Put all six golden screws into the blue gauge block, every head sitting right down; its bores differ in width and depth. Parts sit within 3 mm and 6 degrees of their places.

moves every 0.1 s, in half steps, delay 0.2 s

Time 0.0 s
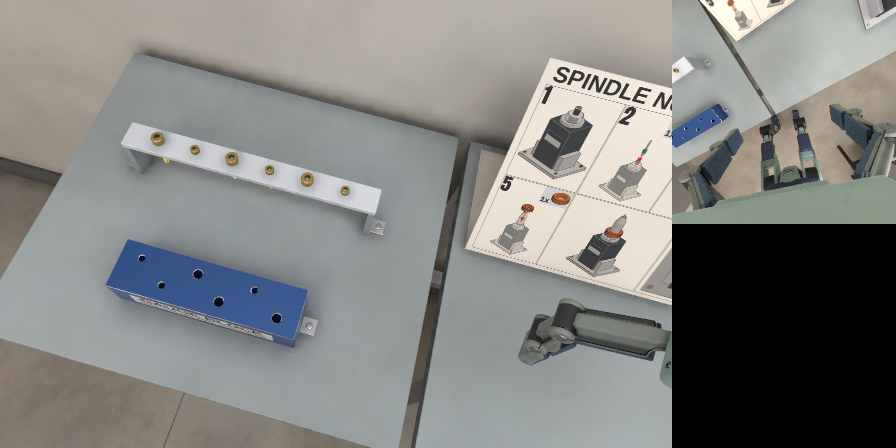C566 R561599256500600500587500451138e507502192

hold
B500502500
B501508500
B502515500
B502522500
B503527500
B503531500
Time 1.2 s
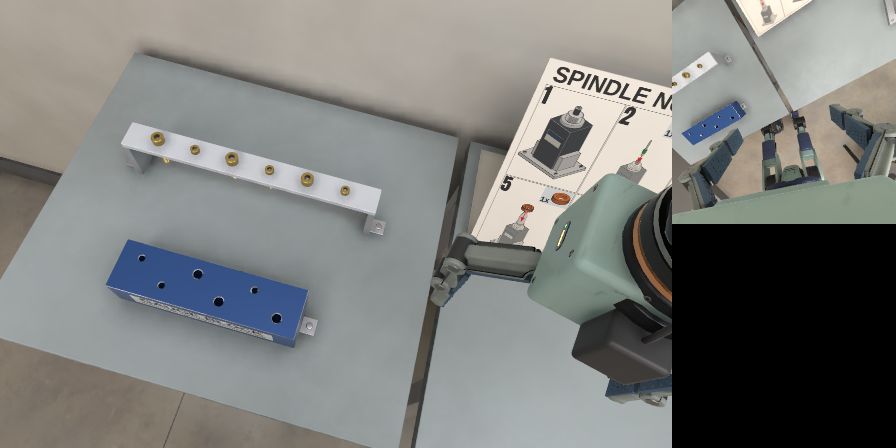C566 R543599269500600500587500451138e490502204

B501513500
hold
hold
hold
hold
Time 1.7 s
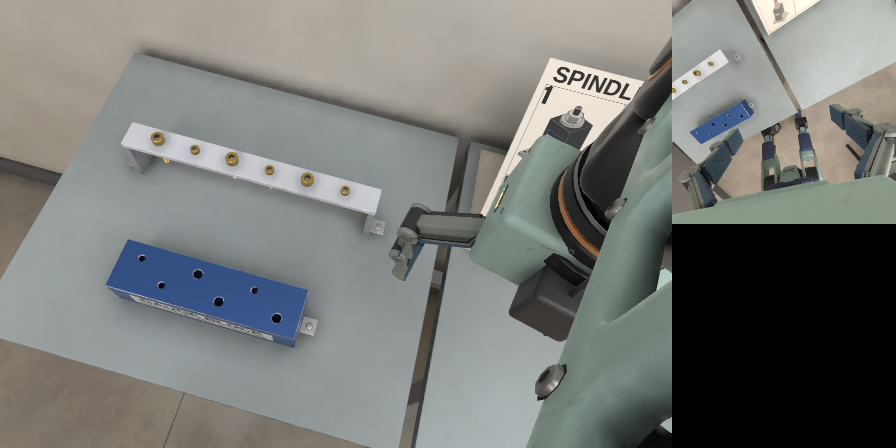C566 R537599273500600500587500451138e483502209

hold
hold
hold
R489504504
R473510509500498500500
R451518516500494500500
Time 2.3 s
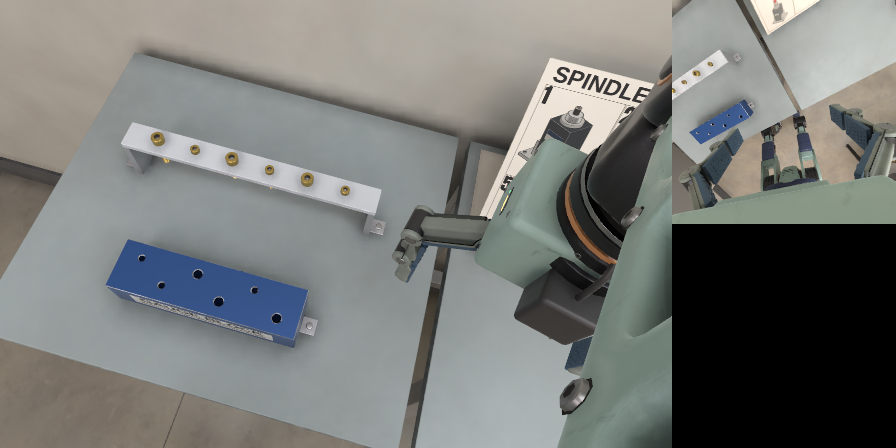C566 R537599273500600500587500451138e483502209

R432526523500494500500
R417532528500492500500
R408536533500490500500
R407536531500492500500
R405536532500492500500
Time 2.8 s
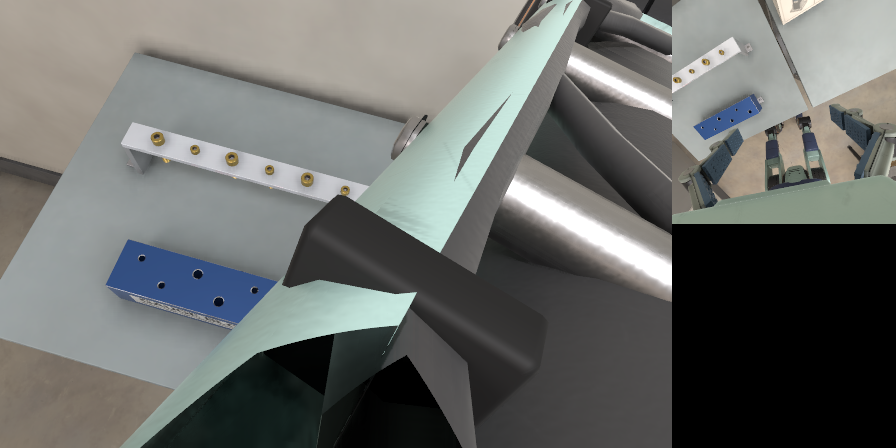C566 R522605278500600500589500455138e479501209

R405536532501490502500
R405536532501490502500
R405536532501492502500
R405536532501492502500
R410536532503490501500
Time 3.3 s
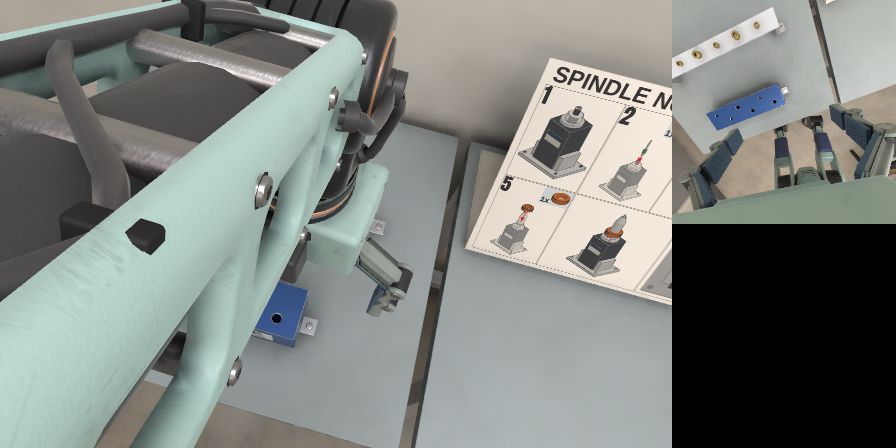C566 R496615287500600499593499463138e476501213

R411534530503492501500
R420530527500492500500
R434526524500494500500
R447520518501494502500
R460514513
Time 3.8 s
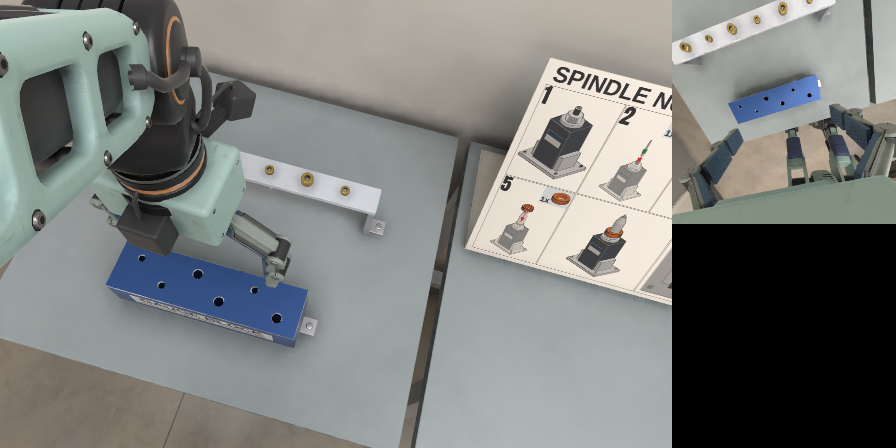C566 R472624294501600500595499470138e474504222

R473510509503498501500
R483508506
R492502503
R498500501
hold
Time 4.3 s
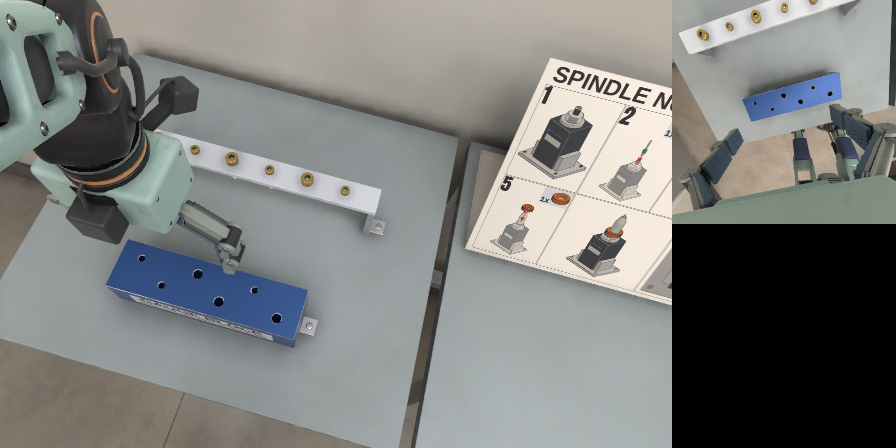C566 R461628298500600500596500473138e472506227

hold
hold
R497502511500500500460
R492506528500500500460
R484514554498500501460
R479518575500500500460
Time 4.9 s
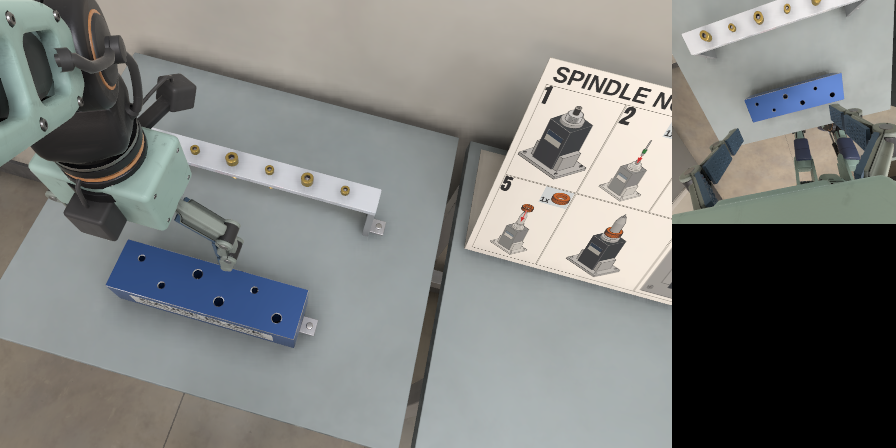C566 R461628300500600500596500473135e472506228

R473522589500500500460
R471524596500500500460
R470524601502500499460
R469524603502500499460
R472524598502500499470
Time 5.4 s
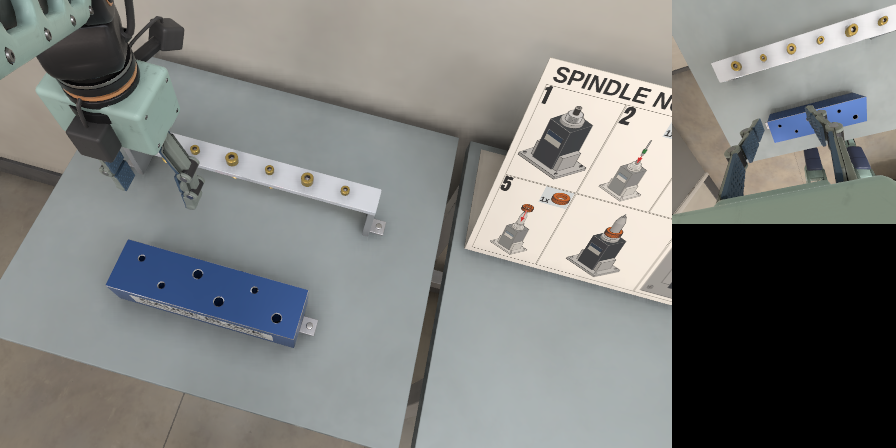C566 R454634322500600499596500473067e472518246

R472528594
R476534580
R480540561
R489542537
R497540516
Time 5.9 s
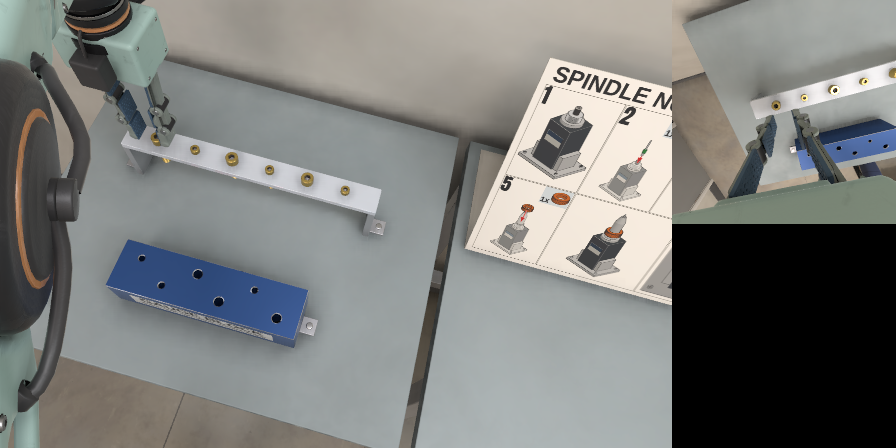C566 R446642346500600498596499473030e466539266

R499530504
R500520500
hold
R500502500
hold
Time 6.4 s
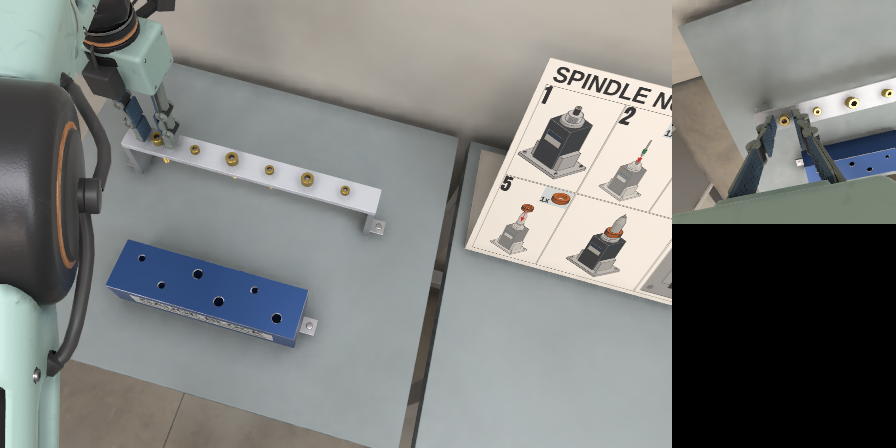C566 R446650350500600499596500473030e465547271

hold
hold
R500500500500500500470
hold
hold
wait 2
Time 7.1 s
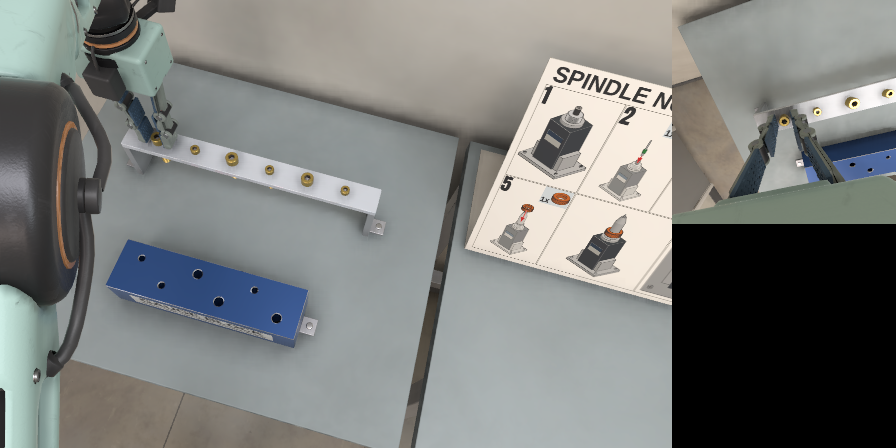C566 R446650350500600500596500473019e465547271

hold
hold
hold
R500494500
R500486500
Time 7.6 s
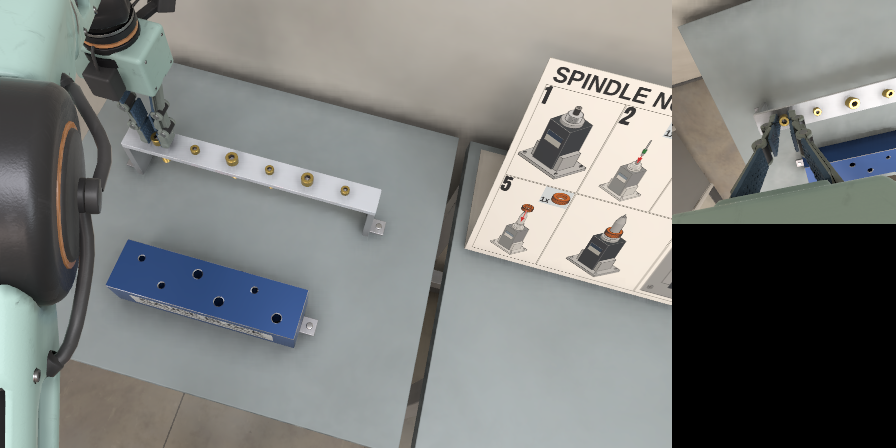C566 R446650350500600500596500473016e465547271

R500472500
R500456500
R500446500
R500444500
R507450483
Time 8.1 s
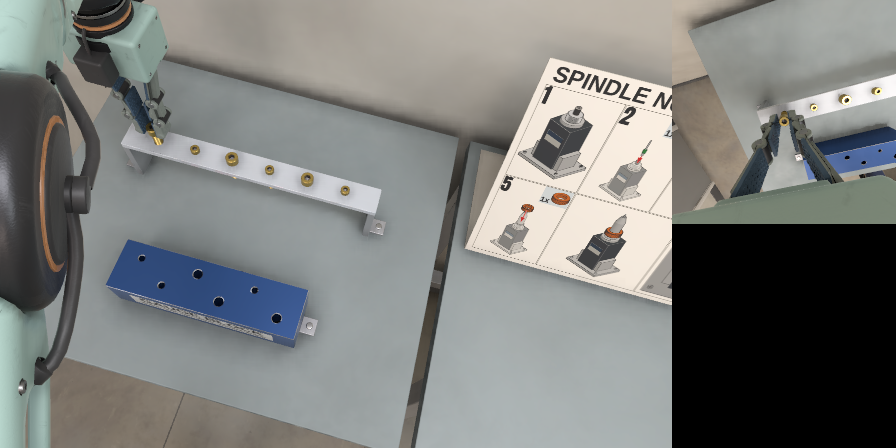C566 R446643350500600500596500473016e465544269

R516458454e525442460
R526470428e532428445
R535488408
R537502401
R536504399
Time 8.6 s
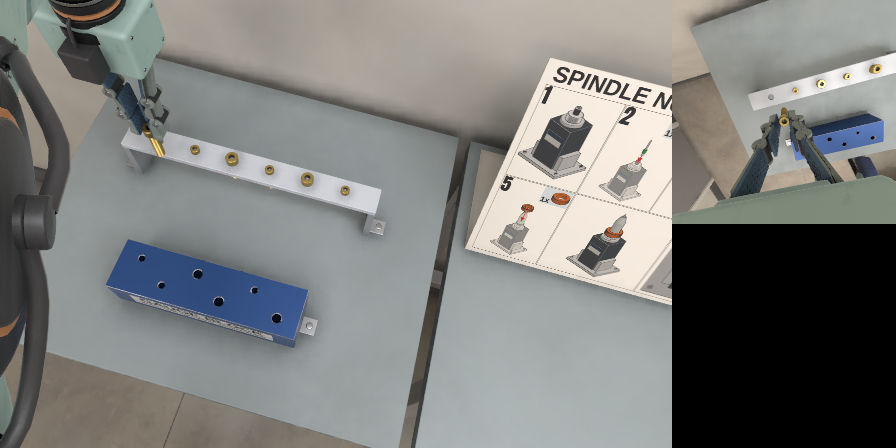C566 R450632338500600501596500473016e469531260

R536504399
R537506401
R532512413
R528520425
R518530447
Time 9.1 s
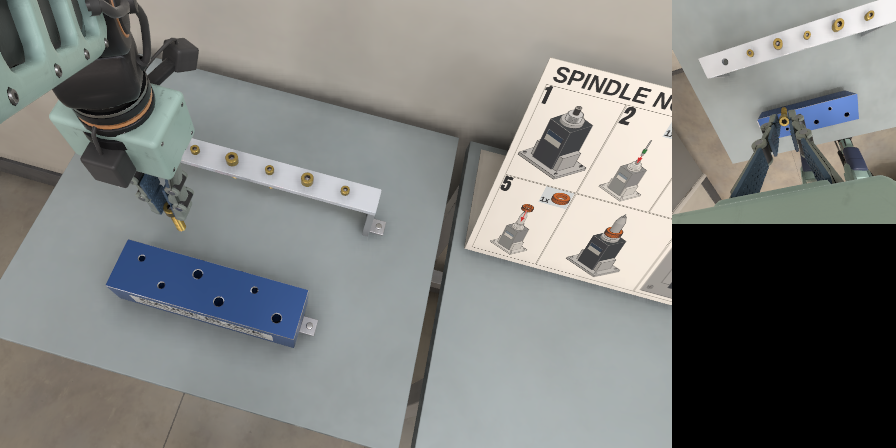C566 R460633311500600501596500473016e474514241

R510538473498500501500
R503536491
R501524497
R500512500
hold
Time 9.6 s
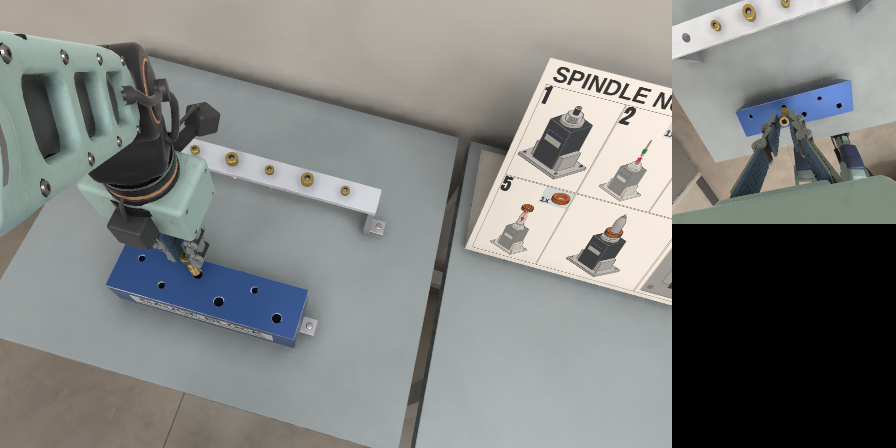C566 R464642302500600499596500473016e475512238

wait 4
R500500500
R500502500
R500506500
R500510500
R500510500
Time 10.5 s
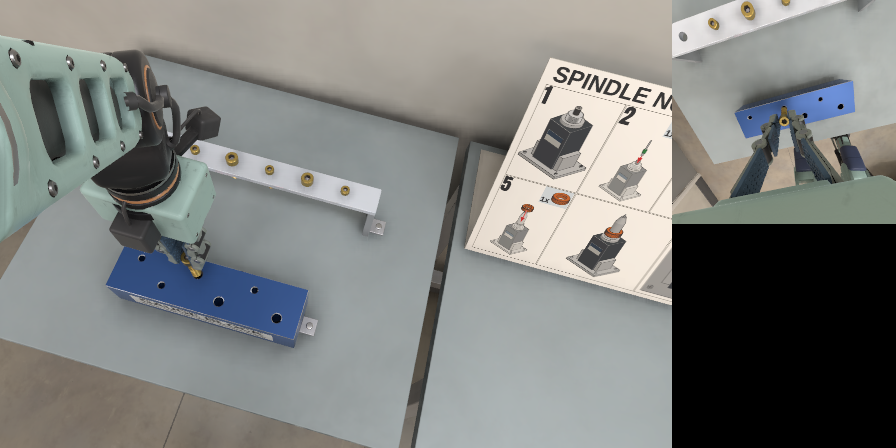C566 R464643302500600500596500473016e475513239

R500510500
R502512499
R500512500
R500510500
R500510500
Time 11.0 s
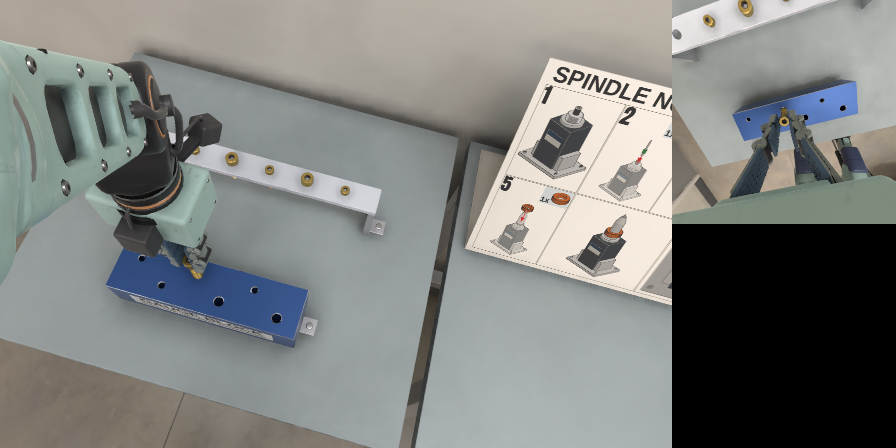C566 R464646302500600500596500473016e476514241

R500510500
R500510500
R500510500
R500512500
R500512500
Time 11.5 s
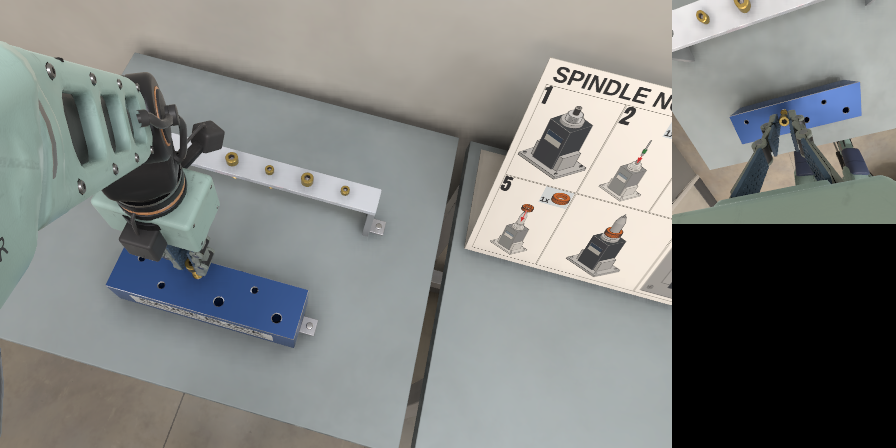C566 R464649302500600500596500473016e476515242

R500512500
R500510500
R500510500
R500510500
R500500500
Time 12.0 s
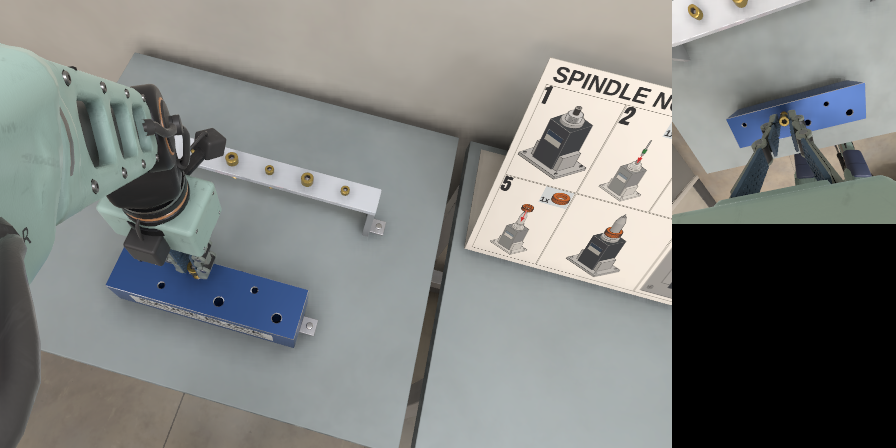C566 R464652302500600500596500473016e476517244

hold
hold
hold
hold
hold
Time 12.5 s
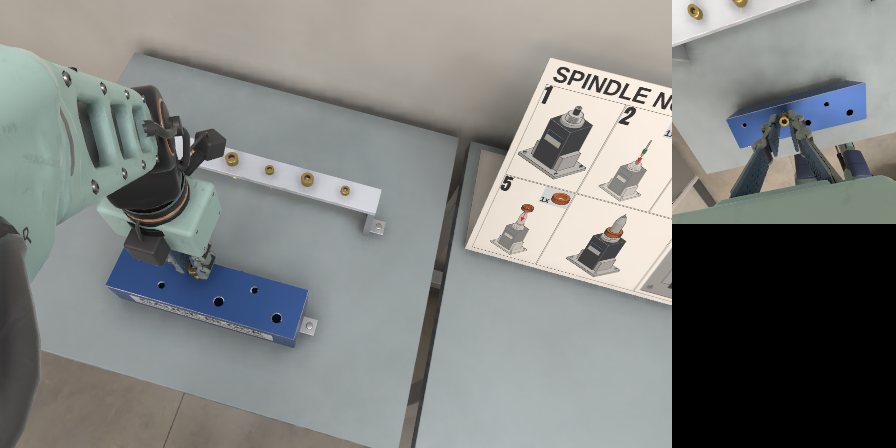C566 R464652302500600500596500473016e476517244

R500488500
R500472500
R500454500
R503446497
R514448485
R526460470
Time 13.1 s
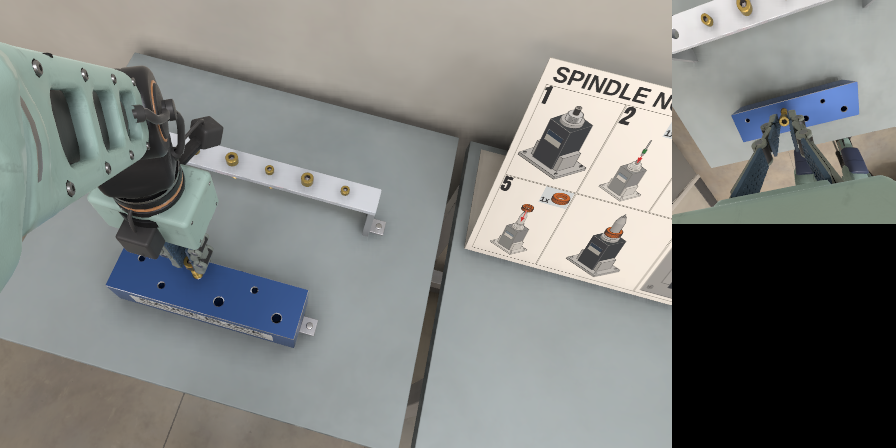C566 R464645302500600500596500473016e475514241

R530480463
R528500465
R521516474
R513522483
R506520494
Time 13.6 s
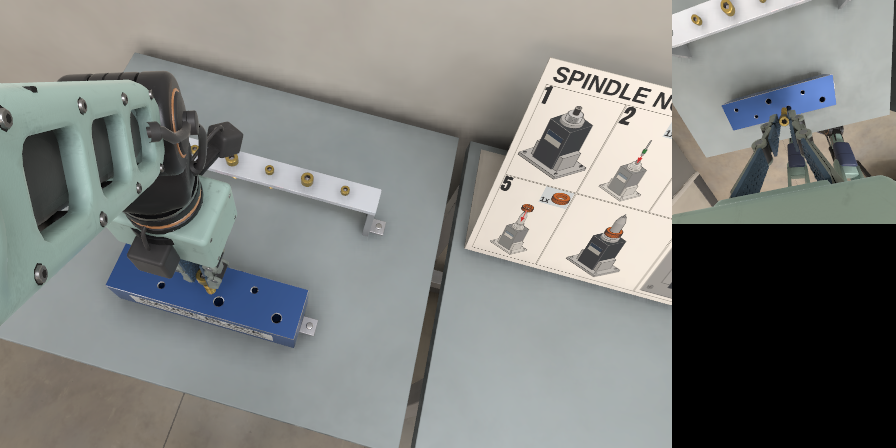C566 R471639294500600500596500473016e476508231

R502514499
R500506500
hold
hold
hold
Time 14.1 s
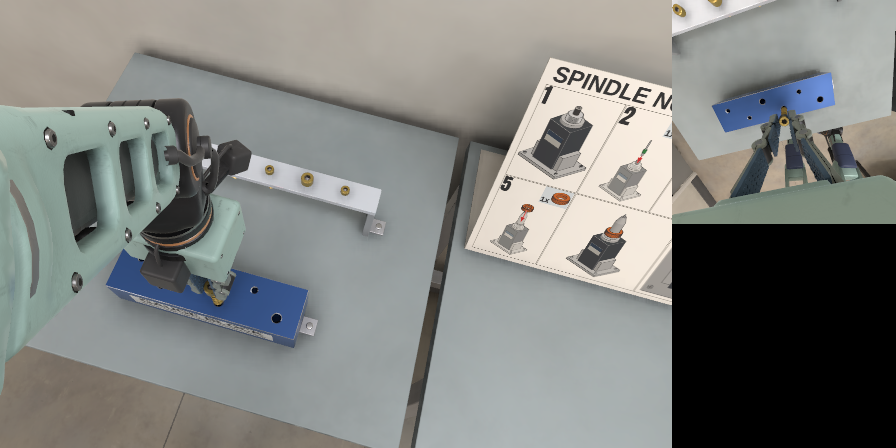C566 R472643292500600500596500473016e477509232

hold
R500502500
R500506500
R500510500
R500512500
R500512500
R499510498
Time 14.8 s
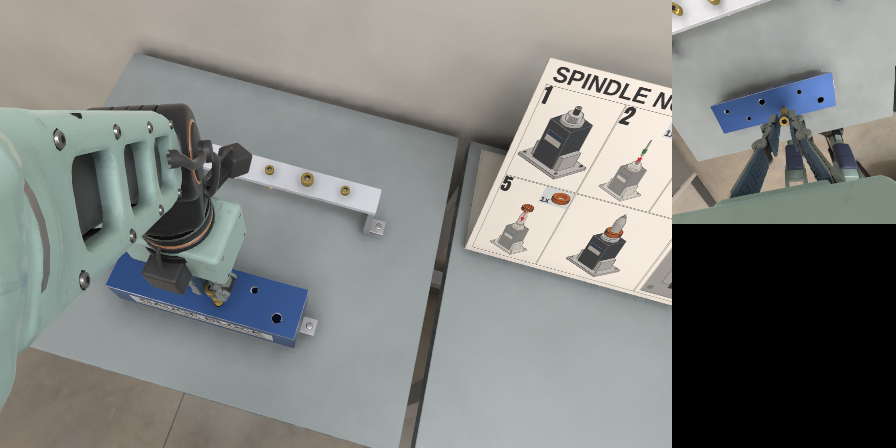C566 R472645292500600500596500473016e477509233

R500510500
R500510500
R500510500
R500512500
R500512500
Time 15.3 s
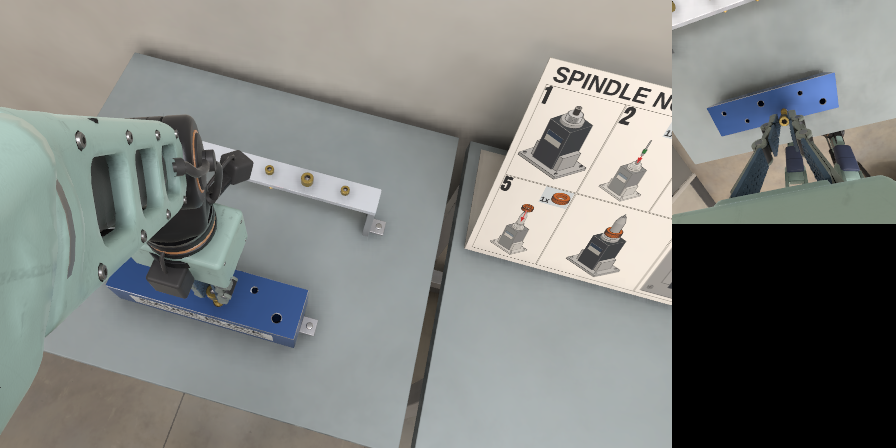C566 R472648292500600500596500473016e478511235

R500510500
R500510500
R500510500
R499512498
R499512498
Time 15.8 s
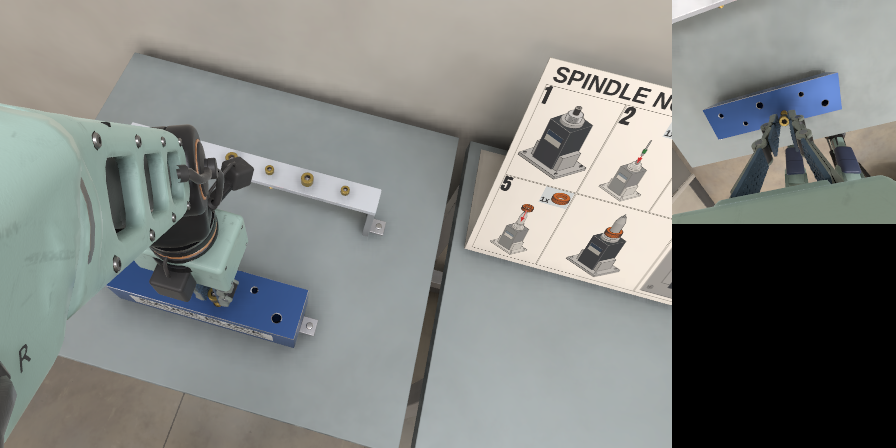C566 R472651292500600500596500473016e478512237

R500510500
R500510500
R500510500
R500510500
R500510500
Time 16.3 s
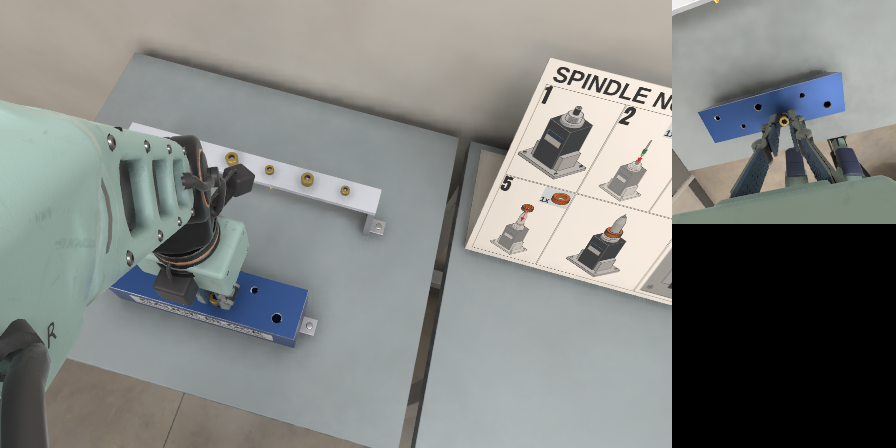C566 R472654292500600500596500473016e478513239

R500512500
R500512500
R500510500
R500510500
R500512500
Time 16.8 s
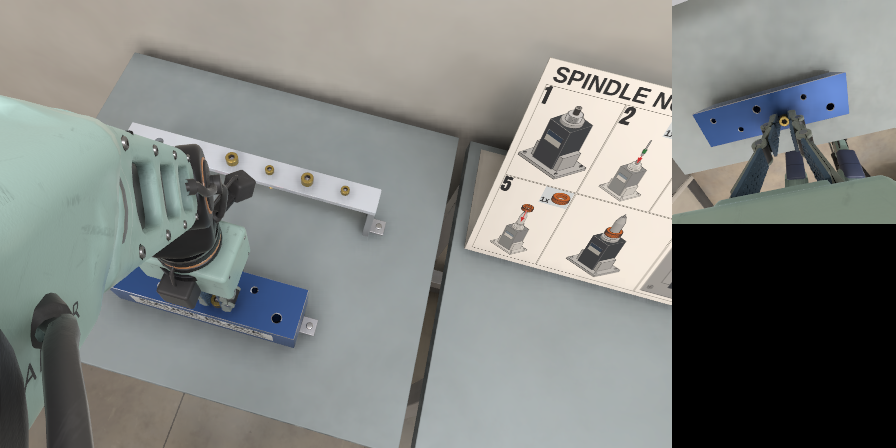C566 R471657292500600500596500473016e478515242

R500500500
hold
hold
hold
hold
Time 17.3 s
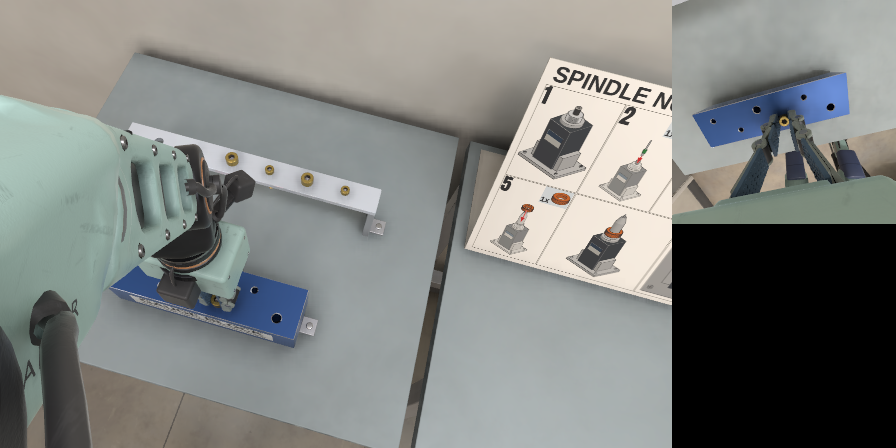C566 R471657292500600500596500473016e478515242

hold
R502500499500500500513
hold
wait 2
R498494501
R498480501
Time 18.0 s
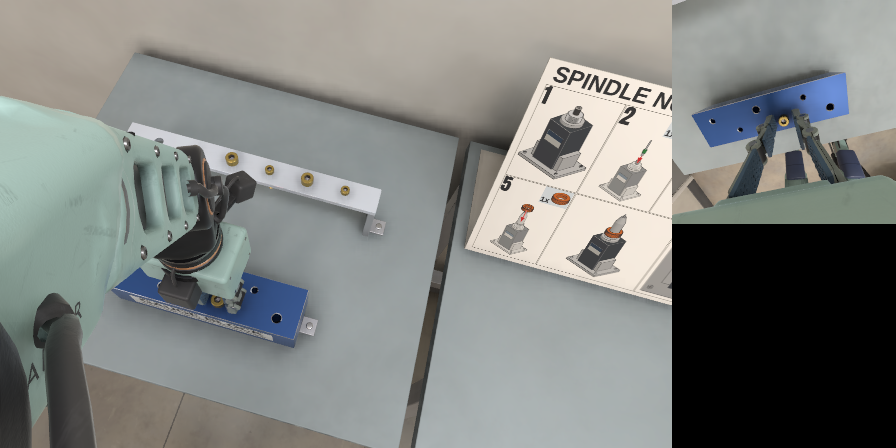C566 R472657292500600500596500473030e479515242

R500462506
R501442523
R501438548
R503458579
R504482600
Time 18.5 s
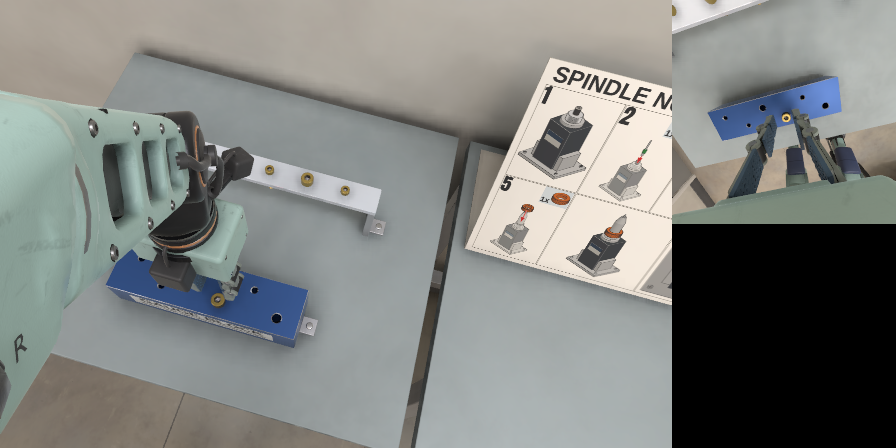C566 R472647296500600500596500474030e478512237

R503498609
R503500609
R504500606
R505502602
R505508589
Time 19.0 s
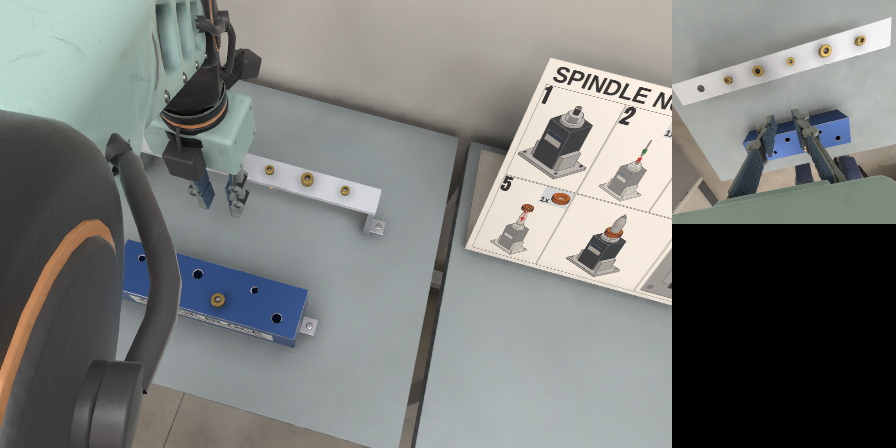C566 R472643323500600499596500473030e479522250

R502518569
R501530542
R500534519
R500526506
R499514503
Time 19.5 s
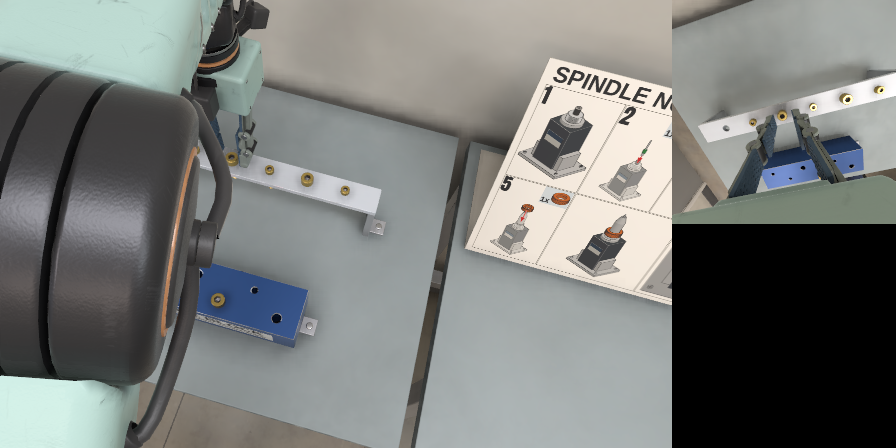C566 R473648341500600499596500473030e479537263

R500506500
hold
hold
hold
hold
R500500500500500500470
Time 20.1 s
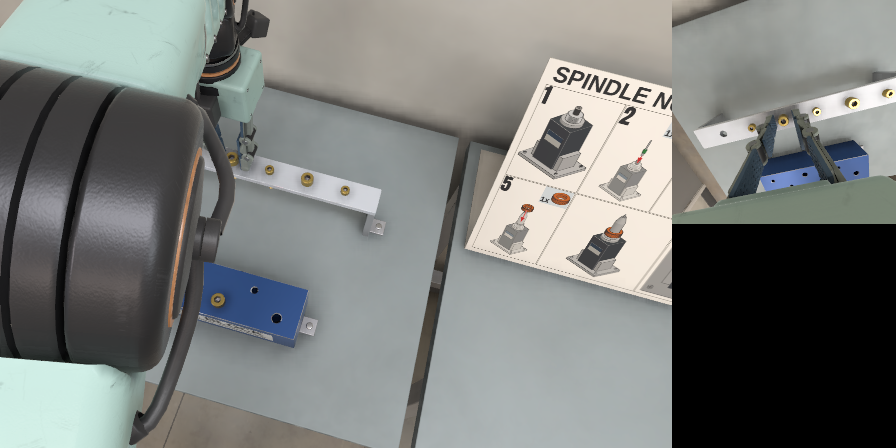C566 R473650342500600500596500473030e479539265

hold
hold
hold
hold
hold
R500494500
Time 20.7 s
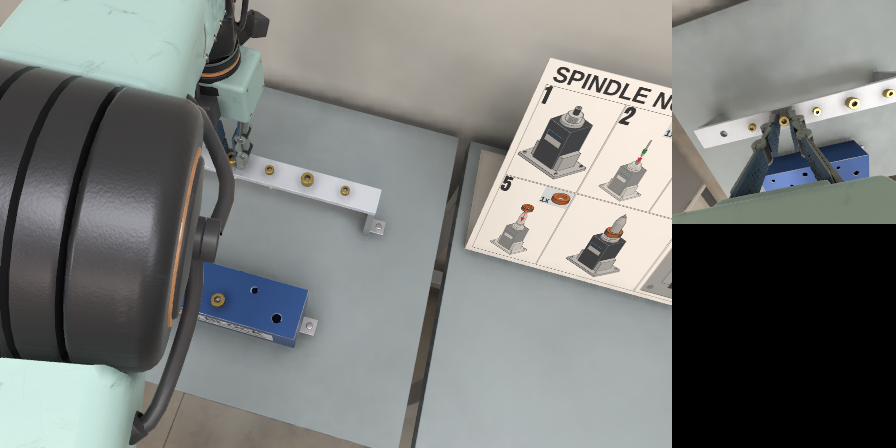C566 R473650342500600500596500473017e479539265

R500480500
R500462500
R499442498
R503436489
R511446463
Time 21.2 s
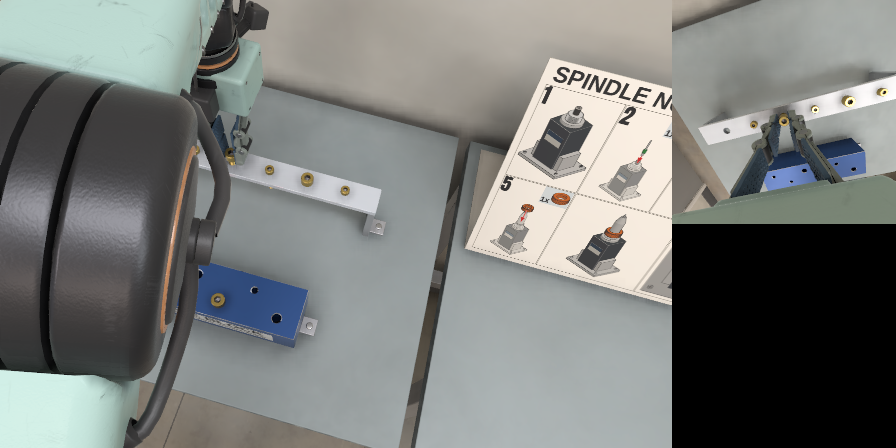C566 R473646342500600500596500473016e479537263

R521466436
R527484417500500500500
R530498406
R530504401
R531504403
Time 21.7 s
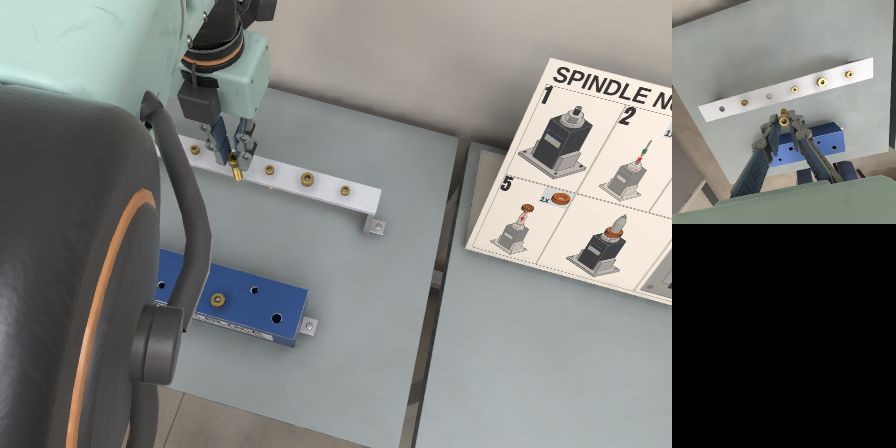C566 R477635330500600501596500473016e480523251

R531504403
R531506403
R528506408
R525510418
R521520432
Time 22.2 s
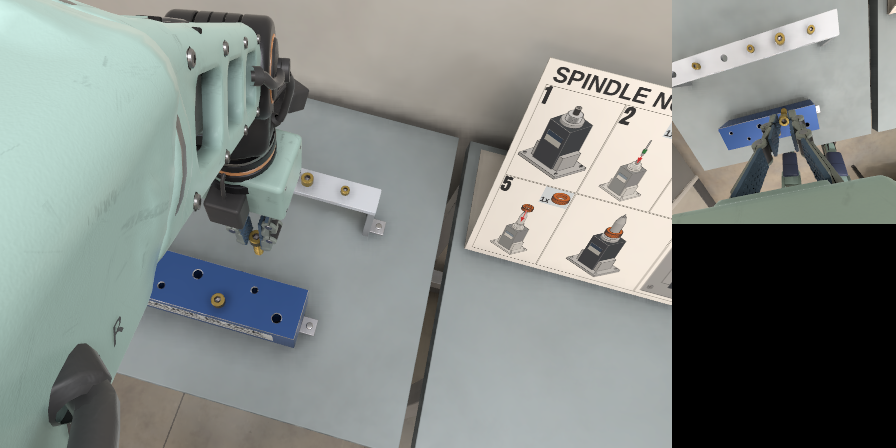C566 R486636303500600501596500473016e482511234

R517530450
R508536474
R503534491
R502524499
R500514500e511506509
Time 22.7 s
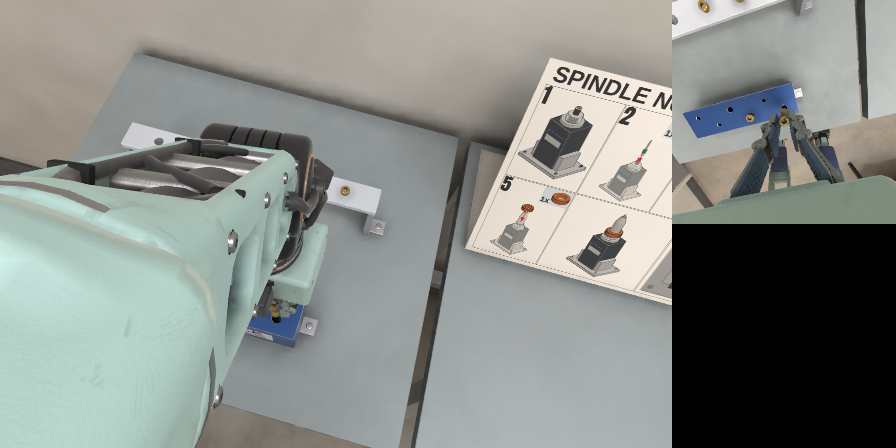C566 R491642287500600500596500473016e483508227

hold
hold
hold
hold
hold
hold
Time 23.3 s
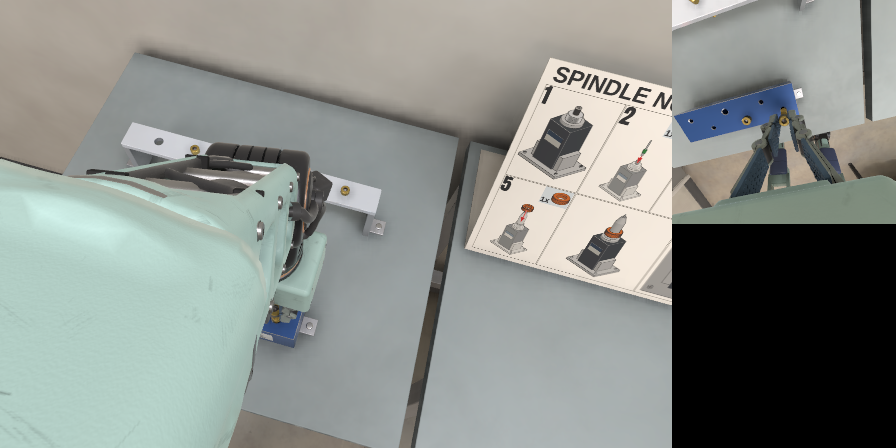C566 R491646287500600500596500473016e485509229

R499504503
R499506503
R501510502
R500510500
R500510500
R500510500
R500510500
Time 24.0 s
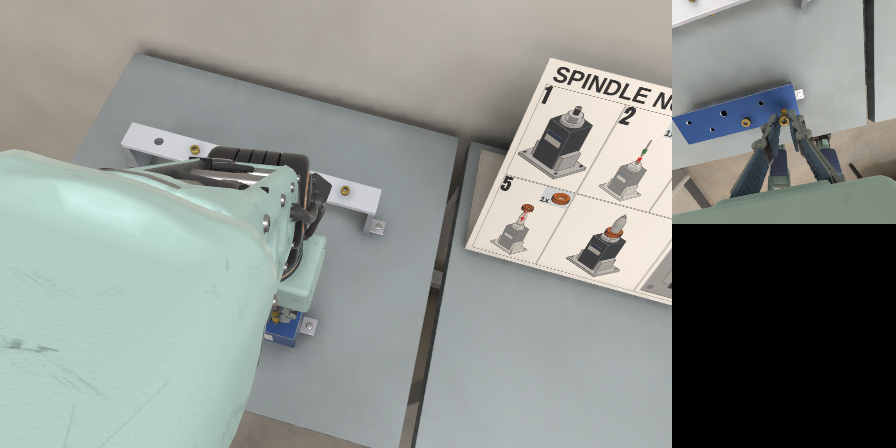C566 R491648287500600500596500473016e485510231

R500512500
R500512500
R500510500
R500510500
R500510500
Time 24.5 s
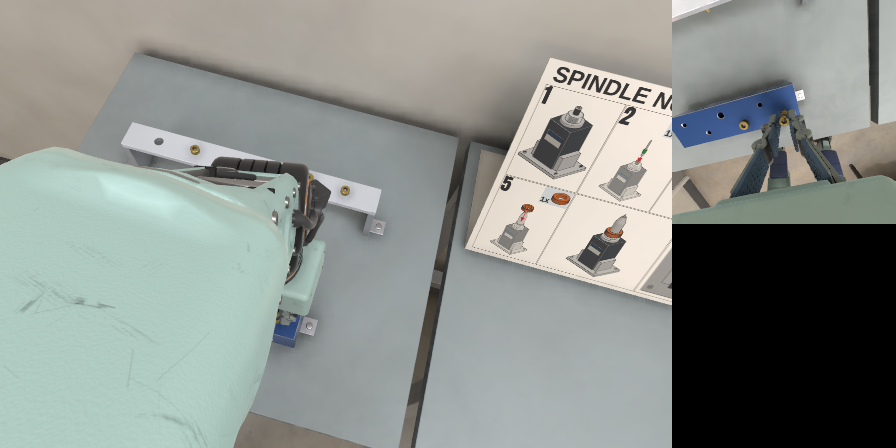C566 R491651287500600500596500473016e486511233

R500512500
R500512500
R500510500
R500510500
R500510500
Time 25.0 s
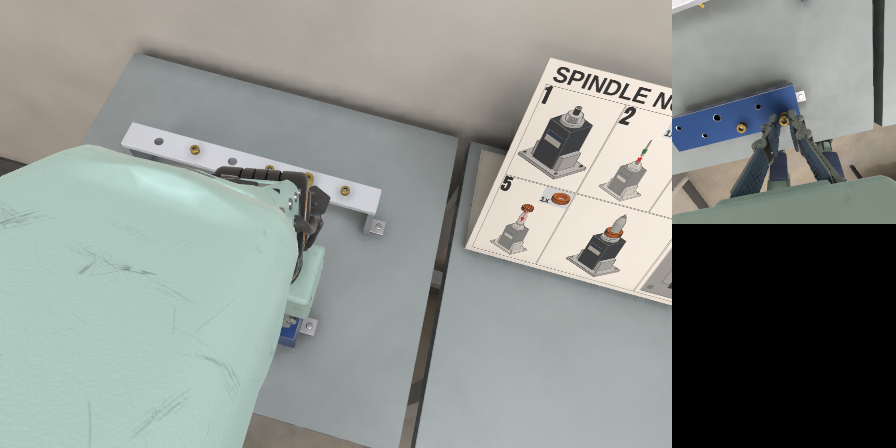C566 R491654287500600500596500473016e486513235

R500510500
R500510500
R500512500
R500512500
R500500500
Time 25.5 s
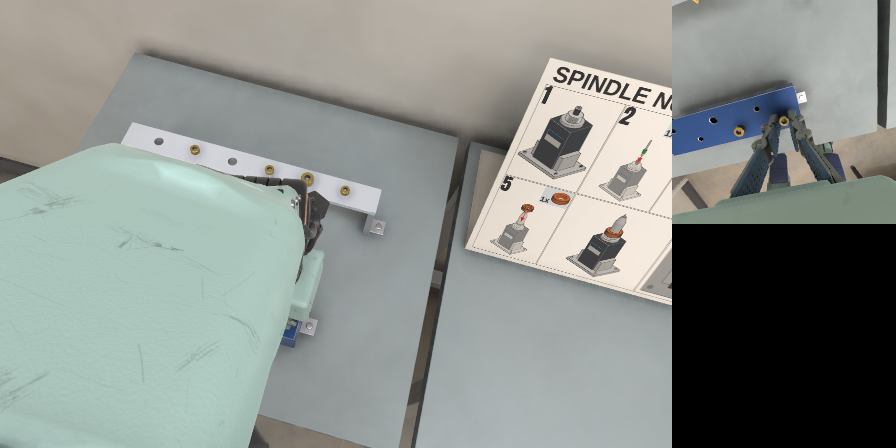C566 R491657287500600500596500473016e487514237

hold
hold
hold
hold
hold
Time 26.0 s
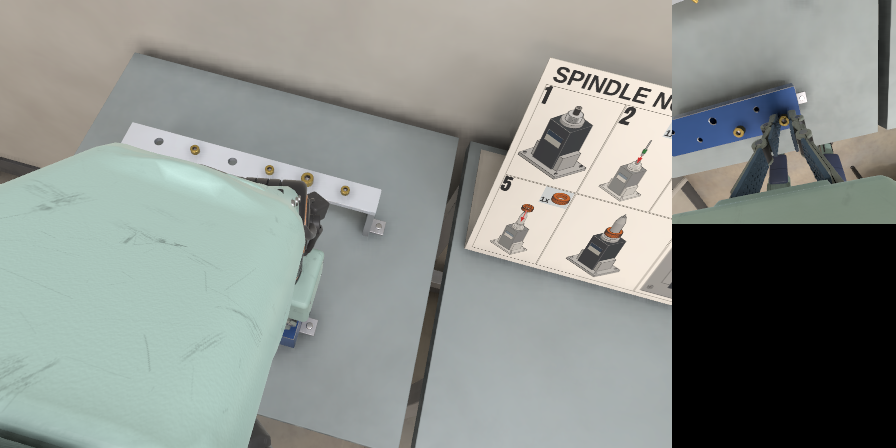C566 R491657287500600500596500473016e487514237

R500500500500500500513
hold
hold
hold
R500496500
R500482500
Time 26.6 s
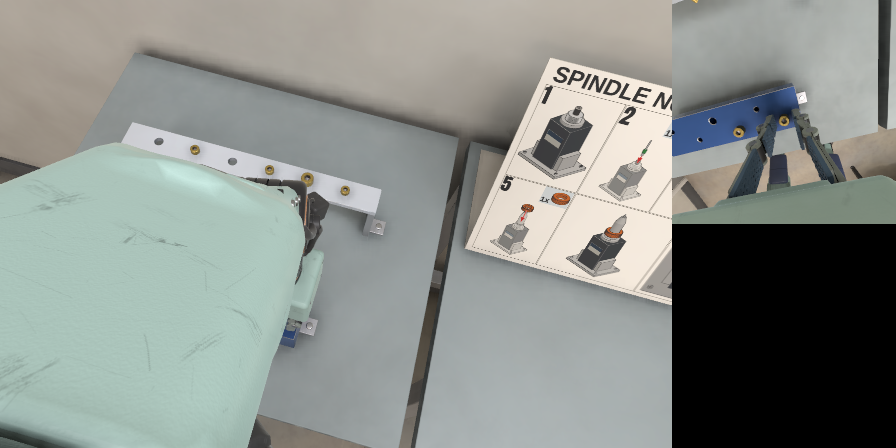C566 R491657287500600500596500473029e487514237

R501466504
R504446518
R506436538
R513452570
R517476595
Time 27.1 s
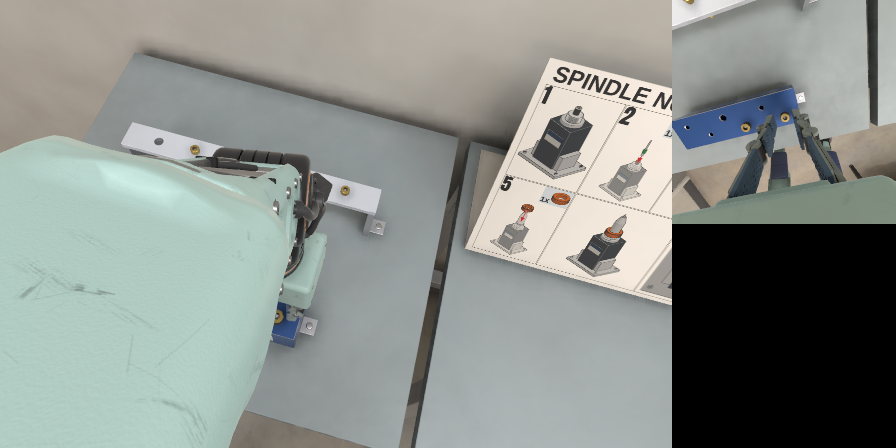C566 R491648290500600500596500473029e486511233

R521492607
R521498607
R520500605
R518504599
R517508589
